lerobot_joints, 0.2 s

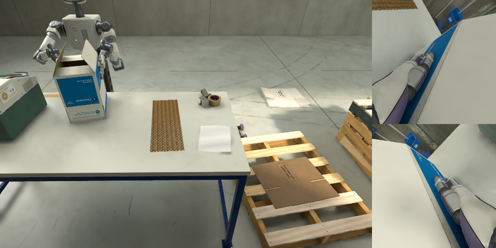R joints 61 12 -51 81 -134 50 -67, 694 110 1195, 15 96 -22, 86 -23 -45, 31, tips 55 104 74, 27 145 95, 5 155 100, -18 146 96, -40 123 85. L joints 30 15 5 108 31 -78 94, 663 233 1194, 58 -79 -22, -65 -61 45, 31, tips 55 -104 73, 27 -145 95, 5 -155 100, -18 -147 96, -40 -123 85. Torso joints 813. Base. Camera 2263 913 1892, -80 1 -60, 1 100 0
{"right_j1.pos": 60.7, "right_j2.pos": 11.9, "right_j3.pos": -51.3, "right_j4.pos": 81.0, "right_j5.pos": -134.1, "right_j6.pos": 49.8, "right_j7.pos": -67.0, "right_grip.pos": 32, "right_thumb_x.pos": 55.3, "right_thumb_y.pos": 104.1, "right_thumb_z.pos": 73.6, "right_index_x.pos": 26.6, "right_index_y.pos": 144.8, "right_index_z.pos": 94.7, "right_middle_x.pos": 4.7, "right_middle_y.pos": 155.5, "right_middle_z.pos": 99.7, "right_ring_x.pos": -17.7, "right_ring_y.pos": 146.1, "right_ring_z.pos": 95.6, "right_little_x.pos": -40.0, "right_little_y.pos": 123.0, "right_little_z.pos": 85.4, "left_j1.pos": 30.4, "left_j2.pos": 14.9, "left_j3.pos": 5.3, "left_j4.pos": 108.4, "left_j5.pos": 31.4, "left_j6.pos": -77.6, "left_j7.pos": 93.5, "left_grip.pos": 32, "left_thumb_x.pos": 55.4, "left_thumb_y.pos": -104.1, "left_thumb_z.pos": 73.5, "left_index_x.pos": 26.7, "left_index_y.pos": -144.6, "left_index_z.pos": 94.9, "left_middle_x.pos": 4.7, "left_middle_y.pos": -155.4, "left_middle_z.pos": 99.7, "left_ring_x.pos": -17.6, "left_ring_y.pos": -146.5, "left_ring_z.pos": 95.7, "left_little_x.pos": -39.9, "left_little_y.pos": -123.2, "left_little_z.pos": 85.1, "t1.pos": 812.6, "forward.pos": 0.0, "left.pos": 0.0, "turn_left.pos": 0.0}

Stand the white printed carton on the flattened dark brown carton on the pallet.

{"right_j1.pos": 60.8, "right_j2.pos": 11.0, "right_j3.pos": -51.6, "right_j4.pos": 80.7, "right_j5.pos": -134.1, "right_j6.pos": 49.4, "right_j7.pos": -66.9, "right_grip.pos": 31, "right_thumb_x.pos": 55.4, "right_thumb_y.pos": 103.7, "right_thumb_z.pos": 74.1, "right_index_x.pos": 26.7, "right_index_y.pos": 143.4, "right_index_z.pos": 96.4, "right_middle_x.pos": 4.7, "right_middle_y.pos": 153.4, "right_middle_z.pos": 102.5, "right_ring_x.pos": -17.4, "right_ring_y.pos": 145.0, "right_ring_z.pos": 97.1, "right_little_x.pos": -39.5, "right_little_y.pos": 121.5, "right_little_z.pos": 86.4, "left_j1.pos": 30.8, "left_j2.pos": 14.2, "left_j3.pos": 4.5, "left_j4.pos": 108.2, "left_j5.pos": 31.3, "left_j6.pos": -77.4, "left_j7.pos": 93.7, "left_grip.pos": 31, "left_thumb_x.pos": 55.0, "left_thumb_y.pos": -103.9, "left_thumb_z.pos": 74.3, "left_index_x.pos": 26.6, "left_index_y.pos": -142.7, "left_index_z.pos": 97.5, "left_middle_x.pos": 4.8, "left_middle_y.pos": -153.9, "left_middle_z.pos": 101.6, "left_ring_x.pos": -17.4, "left_ring_y.pos": -144.6, "left_ring_z.pos": 98.1, "left_little_x.pos": -40.2, "left_little_y.pos": -123.5, "left_little_z.pos": 84.4, "t1.pos": 812.6, "forward.pos": 0.0, "left.pos": 0.0, "turn_left.pos": 0.0}
